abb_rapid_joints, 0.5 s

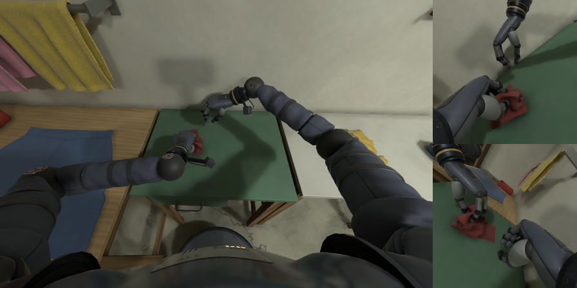R joints 61 25 -61 72 103 -58 -54, 599 -6 872, 3 31 -95, 12 94 31, 13, tips 15 33 124, 21 61 126, 4 60 126, -12 61 122, -27 63 110. L joints 52 38 -85 127 -3 -84 84, 486 73 837, 37 -4 -93, -92 9 -37, 0, tips 16 -49 119, 24 -63 126, 4 -62 126, -13 -56 122, -28 -57 109. Torso joints 641. Base. Head -3 54. Camera 124 -4 1343, 59 -4 -81, -6 -100 0
T_ROB_R: MoveAbsJ [61.4,25.1,-61.3,72.3,103.0,-58.0,-54.4], vmax, fine, tool0;
T_ROB_R: g_MoveTo 12.5;
T_ROB_R: Set_thumb [15.0,33.0,124.1];
T_ROB_R: Set_index [21.0,60.7,125.6];
T_ROB_R: Set_middle [4.0,60.3,125.6];
T_ROB_R: Set_ring [-12.3,60.8,121.8];
T_ROB_R: Set_little [-27.3,63.5,109.7];
T_ROB_L: MoveAbsJ [52.5,38.2,-85.3,127.4,-3.1,-84.0,83.6], vmax, fine, tool0;
T_ROB_L: g_MoveTo 0.0;
T_ROB_L: Set_thumb [15.8,-48.5,119.5];
T_ROB_L: Set_index [23.9,-62.8,125.9];
T_ROB_L: Set_middle [3.5,-61.9,125.8];
T_ROB_L: Set_ring [-12.7,-56.0,122.0];
T_ROB_L: Set_little [-27.6,-57.1,109.1];
Set_torso [640.9];
Set_base [0.0,0.0,0.0];
Set_head [-3.4,53.9];

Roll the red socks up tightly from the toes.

T_ROB_R: MoveAbsJ [61.3,25.3,-61.4,72.7,102.7,-57.7,-54.2], vmax, fine, tool0;
T_ROB_R: Set_thumb [15.3,32.9,124.5];
T_ROB_R: Set_index [21.0,60.6,125.6];
T_ROB_R: Set_middle [4.0,59.7,124.9];
T_ROB_R: Set_ring [-12.4,60.8,121.8];
T_ROB_R: Set_little [-27.3,63.9,109.7];
T_ROB_L: MoveAbsJ [53.3,44.7,-88.0,133.6,-3.3,-77.1,81.6], vmax, fine, tool0;
T_ROB_L: Set_thumb [21.0,-77.8,100.6];
T_ROB_L: Set_index [19.6,-35.2,113.9];
T_ROB_L: Set_middle [4.4,-47.0,119.2];
T_ROB_L: Set_ring [-12.7,-54.4,121.4];
T_ROB_L: Set_little [-27.6,-56.2,109.1];
Set_head [-3.3,53.8];
